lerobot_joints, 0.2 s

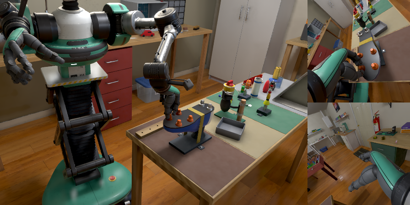R joints 62 64 -35 133 -141 78 -60, 527 -187 409, 63 56 -54, 70 -72 6, 96, tips 15 -12 123, 21 106 124, 4 106 125, -13 107 122, -28 104 102. L joints 109 23 -118 73 99 -108 164, 520 209 169, 0 0 -100, 50 -87 0, 20, tips 15 -29 124, 23 -64 125, 6 -65 125, -10 -40 66, -21 -39 60. Torso joints 266. Base. Camera 1136 -254 614, -75 47 -46, 51 86 5
{"right_j1.pos": 61.5, "right_j2.pos": 64.1, "right_j3.pos": -34.8, "right_j4.pos": 133.4, "right_j5.pos": -140.8, "right_j6.pos": 78.2, "right_j7.pos": -60.0, "right_grip.pos": 100, "right_thumb_x.pos": 15.0, "right_thumb_y.pos": -12.0, "right_thumb_z.pos": 123.1, "right_index_x.pos": 21.1, "right_index_y.pos": 105.6, "right_index_z.pos": 124.2, "right_middle_x.pos": 4.0, "right_middle_y.pos": 106.3, "right_middle_z.pos": 125.3, "right_ring_x.pos": -12.5, "right_ring_y.pos": 106.7, "right_ring_z.pos": 121.6, "right_little_x.pos": -28.1, "right_little_y.pos": 104.4, "right_little_z.pos": 102.2, "left_j1.pos": 109.1, "left_j2.pos": 22.9, "left_j3.pos": -118.2, "left_j4.pos": 73.1, "left_j5.pos": 99.4, "left_j6.pos": -108.1, "left_j7.pos": 164.1, "left_grip.pos": 21, "left_thumb_x.pos": 14.8, "left_thumb_y.pos": -28.9, "left_thumb_z.pos": 124.4, "left_index_x.pos": 23.4, "left_index_y.pos": -64.1, "left_index_z.pos": 125.3, "left_middle_x.pos": 6.4, "left_middle_y.pos": -64.7, "left_middle_z.pos": 124.8, "left_ring_x.pos": -9.7, "left_ring_y.pos": -39.8, "left_ring_z.pos": 66.1, "left_little_x.pos": -21.1, "left_little_y.pos": -39.0, "left_little_z.pos": 59.7, "t1.pos": 266.3, "forward.pos": 0.0, "left.pos": 0.0, "turn_left.pos": 0.0}

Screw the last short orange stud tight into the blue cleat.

{"right_j1.pos": 61.5, "right_j2.pos": 64.1, "right_j3.pos": -34.8, "right_j4.pos": 133.5, "right_j5.pos": -140.8, "right_j6.pos": 78.2, "right_j7.pos": -60.0, "right_grip.pos": 100, "right_thumb_x.pos": 14.9, "right_thumb_y.pos": -12.0, "right_thumb_z.pos": 123.1, "right_index_x.pos": 21.1, "right_index_y.pos": 105.6, "right_index_z.pos": 124.3, "right_middle_x.pos": 3.9, "right_middle_y.pos": 106.3, "right_middle_z.pos": 125.3, "right_ring_x.pos": -12.6, "right_ring_y.pos": 106.7, "right_ring_z.pos": 121.6, "right_little_x.pos": -28.1, "right_little_y.pos": 104.3, "right_little_z.pos": 102.2, "left_j1.pos": 109.3, "left_j2.pos": 23.2, "left_j3.pos": -118.2, "left_j4.pos": 73.9, "left_j5.pos": 98.7, "left_j6.pos": -107.7, "left_j7.pos": 163.1, "left_grip.pos": 11, "left_thumb_x.pos": 14.8, "left_thumb_y.pos": -33.8, "left_thumb_z.pos": 124.4, "left_index_x.pos": 23.4, "left_index_y.pos": -59.2, "left_index_z.pos": 125.3, "left_middle_x.pos": 6.4, "left_middle_y.pos": -60.7, "left_middle_z.pos": 124.8, "left_ring_x.pos": -9.8, "left_ring_y.pos": -40.0, "left_ring_z.pos": 65.8, "left_little_x.pos": -21.3, "left_little_y.pos": -39.4, "left_little_z.pos": 59.5, "t1.pos": 266.3, "forward.pos": 0.0, "left.pos": 0.1, "turn_left.pos": 0.0}
